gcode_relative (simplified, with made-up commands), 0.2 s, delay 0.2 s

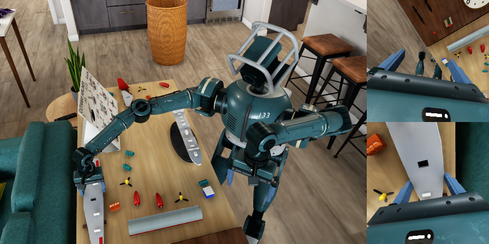R 585 -487 22, 0 0 -100, 69 -73 0, 79. L 514 135 350, 0 0 -100, 0 -100 0, 110. Base. Camera 1102 236 1069, -68 -37 -64, -49 87 1

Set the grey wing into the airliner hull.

T1 G91 G1 X-2.0 Y4.6 Z14.8 A0.0 B0.0 C-0.7 S68.0
